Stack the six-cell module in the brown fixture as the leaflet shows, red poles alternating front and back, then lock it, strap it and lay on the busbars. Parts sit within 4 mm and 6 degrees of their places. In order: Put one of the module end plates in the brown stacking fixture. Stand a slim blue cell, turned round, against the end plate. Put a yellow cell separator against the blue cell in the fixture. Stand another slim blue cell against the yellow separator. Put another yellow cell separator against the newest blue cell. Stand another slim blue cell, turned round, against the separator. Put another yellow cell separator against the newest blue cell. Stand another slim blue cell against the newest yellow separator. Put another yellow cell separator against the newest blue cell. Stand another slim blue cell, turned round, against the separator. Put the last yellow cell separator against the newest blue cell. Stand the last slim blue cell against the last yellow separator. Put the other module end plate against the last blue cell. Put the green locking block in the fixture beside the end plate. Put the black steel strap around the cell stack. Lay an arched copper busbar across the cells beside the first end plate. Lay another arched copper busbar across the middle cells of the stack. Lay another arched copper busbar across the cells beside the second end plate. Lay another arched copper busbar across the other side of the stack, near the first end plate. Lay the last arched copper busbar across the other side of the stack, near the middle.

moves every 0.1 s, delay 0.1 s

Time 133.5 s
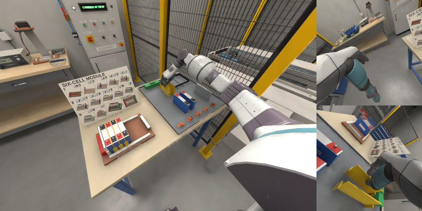C546 R514629435480596518416493445000t522548653i530567654m506566655e594583346 L342571247500600500574500433119t521513652i530370654m506370654e377495116 E472546

R480483462499500501500e522501490
R478486457498500501500e522501489
R477488455498500502500e520502489
R477489456498500502500e516503490
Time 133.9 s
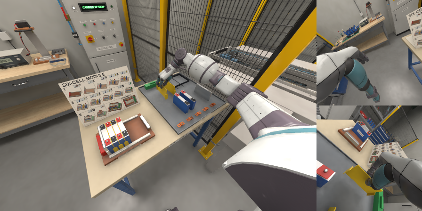C546 R506622420480596517416492446000t522548653i530568654m506566655e603583342 L342571247500600500574500433119t521513652i530370654m506370654e377495116 E472546

R477490457498499502500e514503491
R477492457498499502500e511503492
R477492457498500502500e510503492
R477494457497500502500e508503493
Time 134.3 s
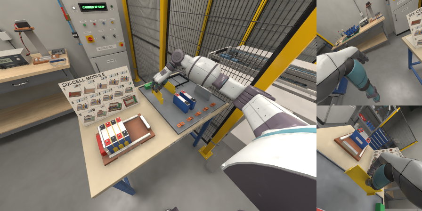C546 R496619402478596515417490446000t522548653i530568654m506566655e609584338 L342571247500600500574500433119t521513652i530370654m506370654e377495116 E472546

R477495456
R476497455498499502500
R475496454498500503500
R475497453
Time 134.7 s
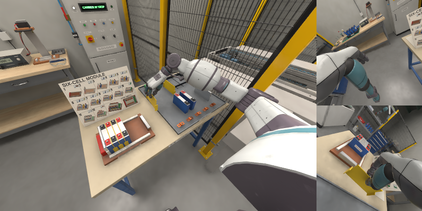C546 R487617384476596513417487446000t522548653i530567654m506566655e611585336 L342571247500600500574500433119t521513652i530370654m506370654e377495116 E472546

R474497452498500502500
R474497452498499502500e498506499
R474498452498499502500e496506500
R475501453498499502500e495508499
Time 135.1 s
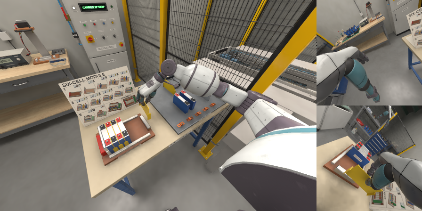C546 R476615365474596511417484447000t522548653i530567654m506566655e611588335 L342571247500600500574500433119t521513652i530370654m506370654e377495116 E472546

R475505454498500502500
R477509458498500502500
R480512463498500502500
R485510472
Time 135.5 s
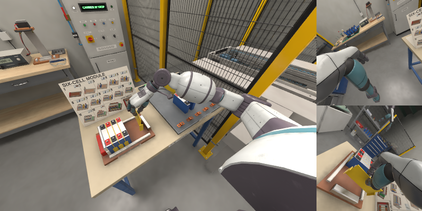C546 R466618347472596509417481447000t522548653i530567654m506566655e608592334 L342571247500600500574500433119t521513652i530370654m506370654e377495116 E472546

R490508480
R495505489
R498502496499500501500
hold
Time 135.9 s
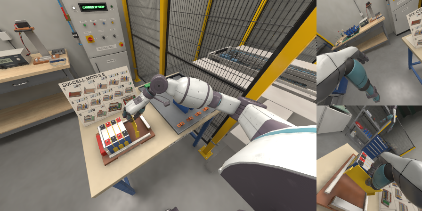C546 R463621340472595508418480447000t522548653i530567654m506566655e606596334 L342571247500600500574500433119t521513652i530370654m506370654e377495116 E472546

hold
hold
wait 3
R499502500501497500500
R499504500501493500500
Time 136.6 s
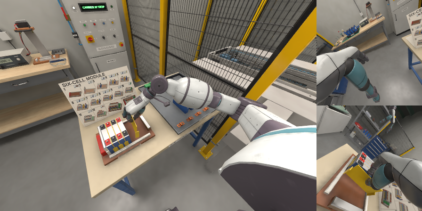C546 R463621340471595508418479447000t522548653i530567654m506566655e606596333 L342571247500600500574500433119t521513652i530370654m506370654e377495116 E472546

R499507501501492500500
R499509501501493500500
R499509502
R499508502
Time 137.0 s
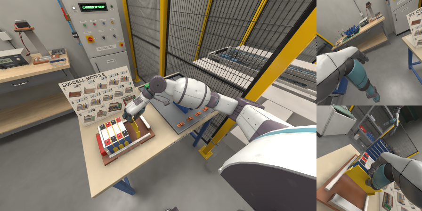C546 R462623340470595506423480439000t522548653i530567654m506566655e604597334 L342571247500600500574500433119t521513652i530370654m506370654e377495116 E472546

R499506501501500501500i499494498m500495497
R500507500502500501500
R501507498503500502500
R502507497504500502500
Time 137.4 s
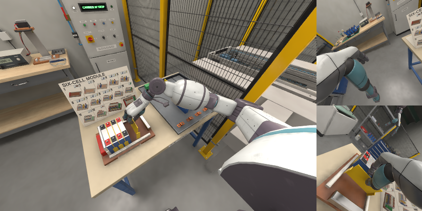C546 R462626340469595507424480438000t522548653i529568654m506566654e604598333 L342571247500600500574500433119t521513652i530370654m506370654e377495116 E472546

R502506497503500502500
R501503498
R501502499501500501500
R500501500
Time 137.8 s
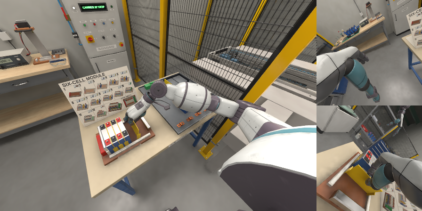C546 R462628340467594511424480437000t522548653i529568654m506566654e606599331 L342571247500600500574500433119t521513652i530370654m506370654e377495116 E472546

hold
hold
Rt500505499i500497499m500497499
Rt500499500i500499500m500499500
